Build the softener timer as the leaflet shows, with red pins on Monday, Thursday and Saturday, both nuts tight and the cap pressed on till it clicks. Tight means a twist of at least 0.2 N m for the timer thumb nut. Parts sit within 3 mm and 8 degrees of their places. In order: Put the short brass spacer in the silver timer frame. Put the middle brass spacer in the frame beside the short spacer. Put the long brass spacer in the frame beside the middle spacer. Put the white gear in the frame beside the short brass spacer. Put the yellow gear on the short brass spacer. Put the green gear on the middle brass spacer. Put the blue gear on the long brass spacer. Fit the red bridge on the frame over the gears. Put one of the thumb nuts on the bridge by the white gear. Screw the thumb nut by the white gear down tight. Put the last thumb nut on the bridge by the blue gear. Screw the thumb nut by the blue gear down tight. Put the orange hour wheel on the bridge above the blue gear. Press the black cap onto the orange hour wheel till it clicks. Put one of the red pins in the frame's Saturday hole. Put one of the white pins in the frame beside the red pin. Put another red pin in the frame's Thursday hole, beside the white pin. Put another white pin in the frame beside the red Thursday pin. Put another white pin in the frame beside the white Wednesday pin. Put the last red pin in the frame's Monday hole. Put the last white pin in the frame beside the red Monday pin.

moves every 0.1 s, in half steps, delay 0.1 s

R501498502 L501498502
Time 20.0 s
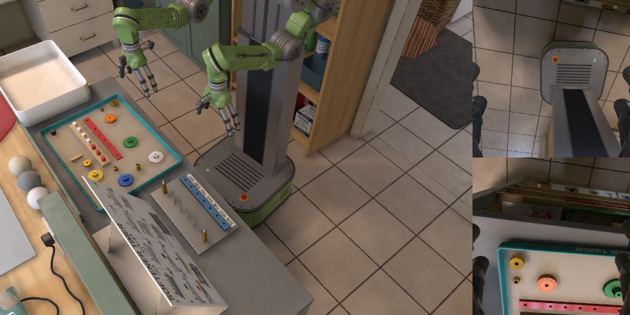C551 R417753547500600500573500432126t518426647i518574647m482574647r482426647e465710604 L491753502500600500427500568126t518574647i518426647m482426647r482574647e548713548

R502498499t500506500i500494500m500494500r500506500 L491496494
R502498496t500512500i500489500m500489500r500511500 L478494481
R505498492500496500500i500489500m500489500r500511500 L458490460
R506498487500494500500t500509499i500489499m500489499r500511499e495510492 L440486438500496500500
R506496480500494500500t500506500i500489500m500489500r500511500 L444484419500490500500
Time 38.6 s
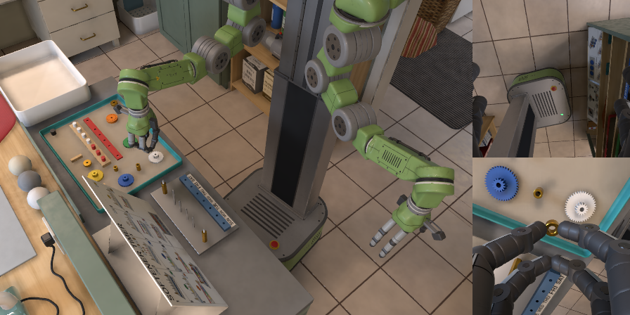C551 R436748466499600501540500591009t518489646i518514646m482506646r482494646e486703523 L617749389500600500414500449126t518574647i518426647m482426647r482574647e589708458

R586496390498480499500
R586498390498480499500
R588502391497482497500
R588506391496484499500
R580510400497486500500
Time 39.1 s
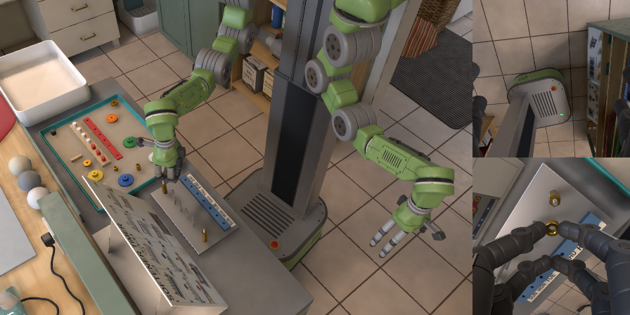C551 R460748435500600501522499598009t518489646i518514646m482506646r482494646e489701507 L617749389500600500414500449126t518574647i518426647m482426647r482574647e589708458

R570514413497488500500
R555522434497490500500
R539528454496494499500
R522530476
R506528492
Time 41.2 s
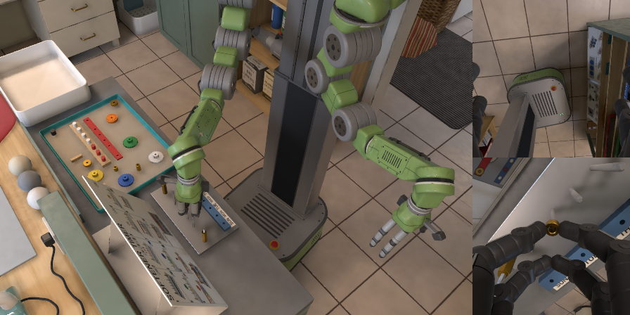C551 R475759416500600500514500599009t518489646i518514646m482506646r482494646e493702491 L617749389500600500414500449126t518574647i518426647m482426647r482574647e589708458

hold
R499498504
hold
hold
hold
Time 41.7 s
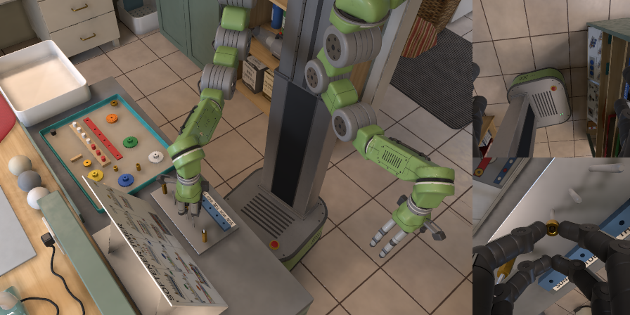C551 R474759416500600500514500599009t518489646i518514646m482506646r482494646e493703491 L617749389500600500414500449126t518574647i518426647m482426647r482574647e589708458

R500514503
R500532503
R500542503
R499540502
R499536504
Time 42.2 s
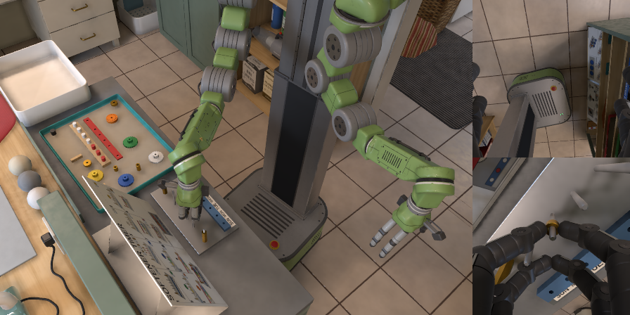C551 R475766416500600500514500599009t518489646i518514646m482506646r482494646e493705491 L617749389500600500414500449126t518574647i518426647m482426647r482574647e589708458

R499530504
R500524503
R500520503
R500510503
hold
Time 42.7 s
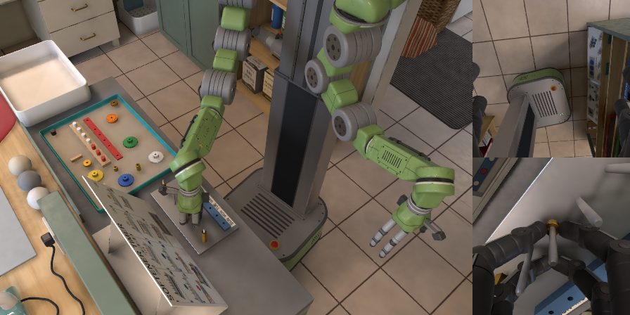C551 R474773416500600500514500599009t518489646i518514646m482506646r482494646e493708491 L617749389500600500414500449126t518574647i518426647m482426647r482574647e589708458

hold
Rt500504498i500495499m500495498r500505498
R500496503t500501499i500498499m500498499r500502499
Rt500499500i500501500m500501500r500499500
R500494503t500498500
R500482503t500498500i500502500m500502500r500498500
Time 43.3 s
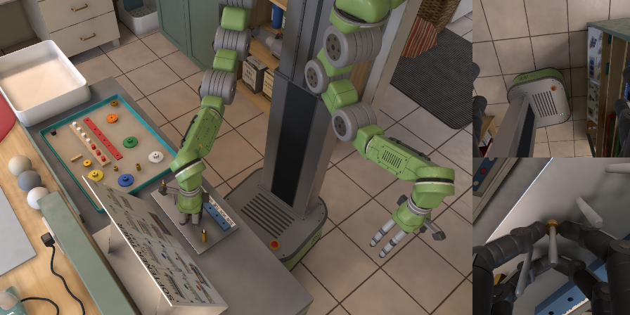C551 R474773416500600500514500599011t518488646i518515646m482507646r482493646e493708491 L617749389500600500414500449126t518574647i518426647m482426647r482574647e589708458

R500464503t500498500i500502500m500503500r500497500
R500444503t500495500i500506500m500508500r500492500
R499432504i500504500m500509500r500491500
R498424506500498500500i500502500
R491422511503496500500i500499500m500505501r500495501
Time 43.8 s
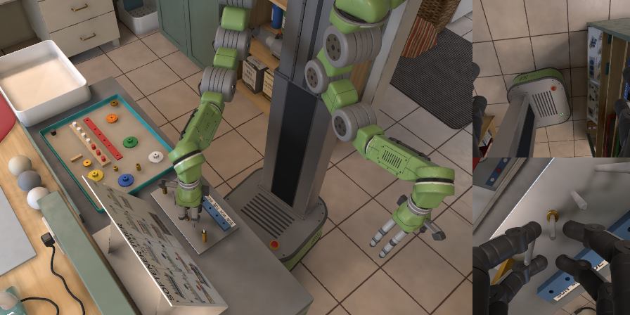C551 R474762416500600499514501599021t518483646i518520646m482513646r482487646e493705492 L617749389500600500414500449126t518574647i518426647m482426647r482574647e589708458

R472428526503492500500
R447440544501488498500
R419462566500484500500
R401484582500480500500
R392504590503476500500
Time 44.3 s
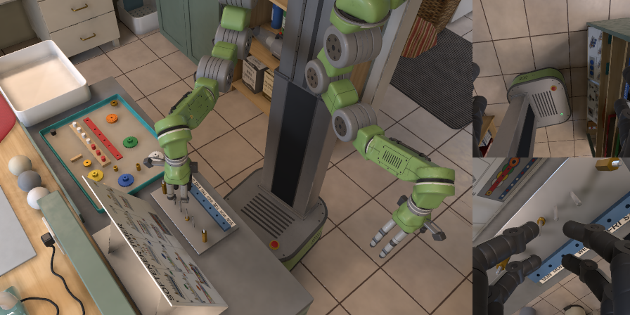C551 R465746424500600499505501600021t518482646i518519646m482518647r482482647e489698496 L617749389500600500414500449126t518574647i518426647m482426647r482574647e589708458

R392514590503472500500
R393524589502472501500
R394530587502472501500
R396534585502472501500
R396540585502474501500
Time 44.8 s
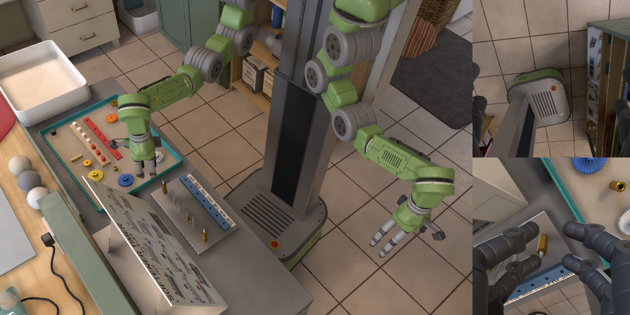C551 R437750446500600499482501598021t518482646i518519646m482518647r482482647e480700509 L617749389500600500414500449126t518574647i518426647m482426647r482574647e589708458

R404546582502478501500
R413550574500482500500
R434552557499486502500
R456554539500490503500
R478546521
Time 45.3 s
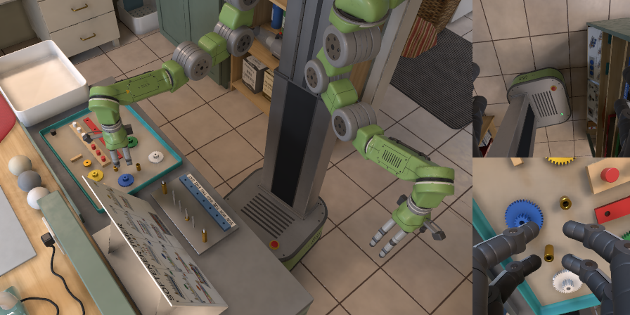C551 R414762464501600500464501593021t518482646i518519646m482518647r482482647e471703516 L617748389500600500414500449126t518574647i518426647m482426647r482574647e589708458

R492532507
R502516501
hold
hold
R500500503
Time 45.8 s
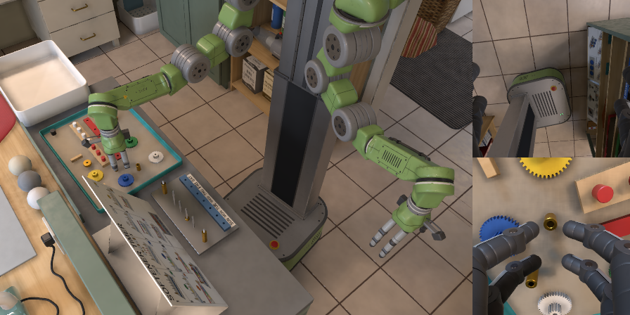C551 R411770467500600500462500592021t518482646i518519646m482518647r482482647e470706517 L617749389500600500414500449126t518574647i518426647m482426647r482574647e589708458

hold
R499508502
R500516500
R502520501
R500518503
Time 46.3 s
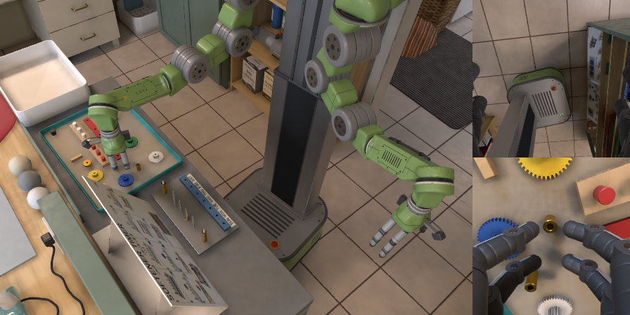C551 R411772467500600500462500593021t518482646i518519646m482518647r482482647e470707516 L617749389500600500414500449126t518574647i518426647m482426647r482574647e589708458

R500510503
hold
hold
Rt500502500i500498500m500497500r500503500
Rt500504500i500496500m500495500r500505500
R502498501t500504500m500495500r500505500
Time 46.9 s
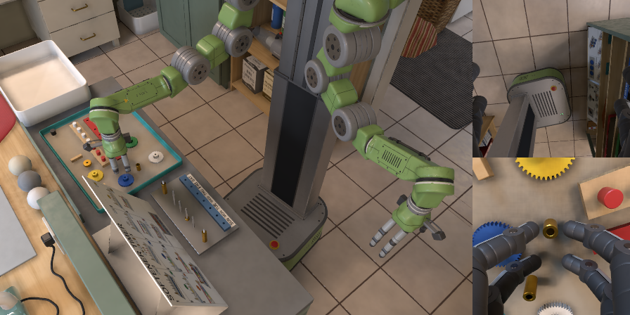C551 R411774467499600500462500593020t518482646i518518646m482518647r482482647e470708516 L617749389500600500414500449126t518574647i518426647m482426647r482574647e589708458

Rt500504500i500496500m500495500r500505500
Rt500504500i500496500m500495500r500505500
Rt500505500i500496500m500495500r500505500
Rt500499500i500501500m500494500r500506500
Rm500494500r500506500
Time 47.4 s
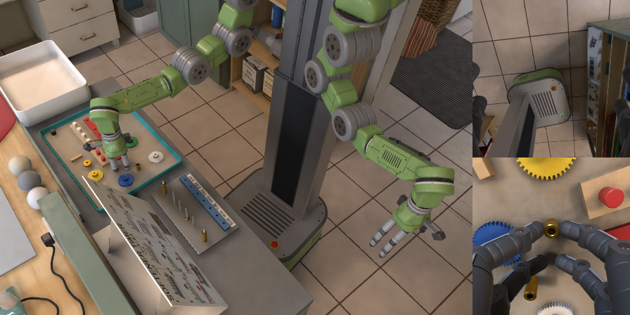C551 R411774466499600500462500593011t518487647i518514647m482510647r482489647e470708516 L617749389500600500414500449126t518574647i518426647m482426647r482574647e589708458

Rt500502499i500497499m500498499r500502499
Rt500508498i500490497m500494497r500506497
Rt500512496i500484494m500488493r500512493
Rt500513495i500482493m500485492r500515492
hold
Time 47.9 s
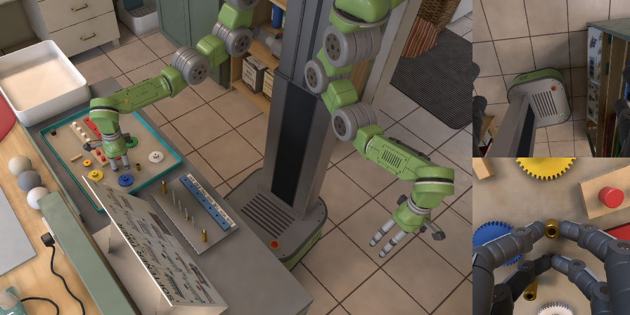C551 R411774466499600500462500593009t518489647i518514646m482506646r482494646e470708516 L617749389500600500414500449126t518574647i518426647m482426647r482574647e589708458

hold
R500482503t500510496i500485494m500489495r500511495
R503464500498498499500t500507497i500490496m500493497r500507497
R516448490498492499500t500506498i500492497m500495498r500505498
R535444479500484500500
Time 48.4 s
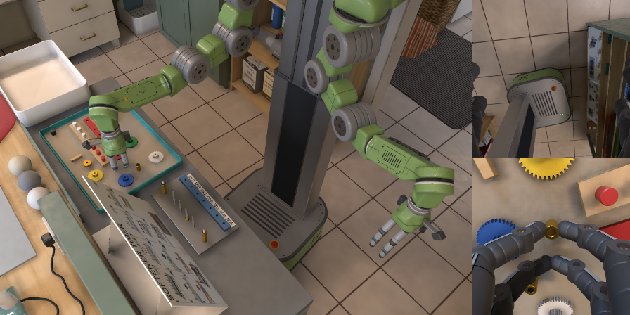C551 R411772466499600500462500593008t518489647i518513646m482505645r482494645e470707517 L617749389500600500414500449126t518574647i518426647m482426647r482574647e589708458

R560440461500474500500i500491496m500494497r500506497
R582444445501464498500t500508497i500489496m500492497r500508497
R595450436501456498500t500509496i500487495m500490496r500510496
R599458434500452500500t500510496i500486495m500489495r500511495
R601464432500450500500t500511495i500484494m500487494r500513494
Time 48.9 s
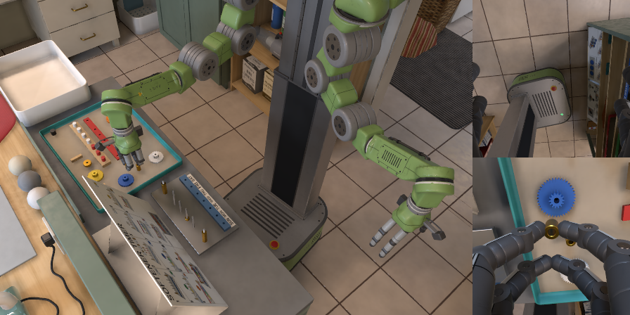C551 R427757455499600500440500580009t518489647i518513646m482506646r482494646e478702514 L617749389500600500414500449126t518574647i518426647m482426647r482574647e589708458

R601468432501448498500t500512495i500483493m500486493r500514493
R601472432500450497500
R598478435500454497500
R589488440498462499500t500509496i500488495m500491495r500509495
R577500449498472499500t500510496i500486495m500489495r500511495
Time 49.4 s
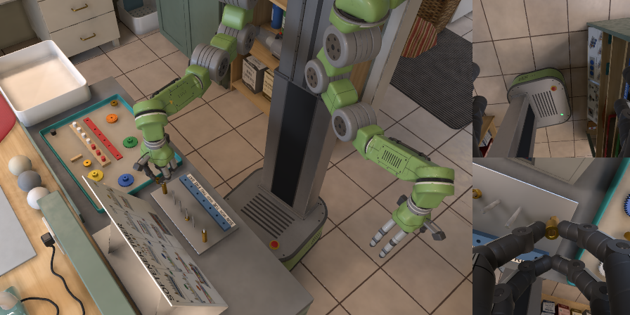C551 R453749437499600500411499546008t518489647i518513647m482505646r482494646e487697506 L617749389500600500414500449126t518574647i518426647m482426647r482574647e589708458

R557514464498480499500t500511495i500484494m500488494r500512494
R536526478498486499500t500512494i500483492m500486493r500514493
R516532493
R506526499t500511495i500484493m500488494r500512494
R499514504t500507497i500490496m500493497r500507497
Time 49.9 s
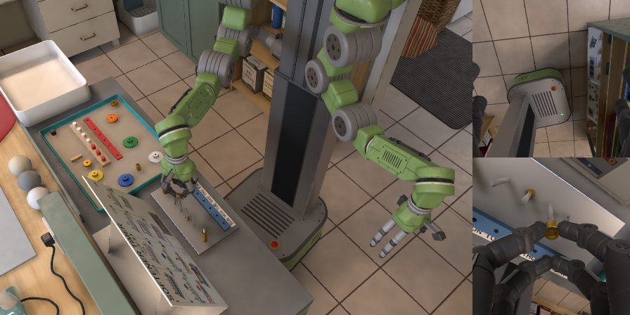C551 R466754428500600500405500530008t518489646i518513646m482505645r482494645e491698501 L617749389500600500414500449126t518574647i518426647m482426647r482574647e589708458

R499504504t500505498i500492497m500495498r500505498
hold
hold
R500498500
R500498497
